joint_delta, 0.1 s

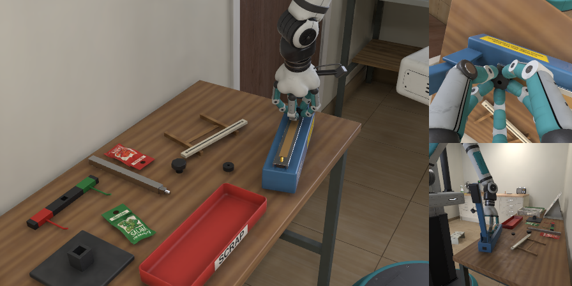R joints -43 33 124 -36 30 -9, 413 223 92, 17 -25 -95, 12 97 -23, 20, tips 0 -20 146, 18 -7 146, 10 14 144, -12 14 145, -17 -6 146. Torso joints 730. Base. Camera -346 1079 731, 66 -52 -54, -63 -78 -3

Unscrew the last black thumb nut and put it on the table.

R496503501488502257485t500508496i492504495m498497499r509495495l509504494
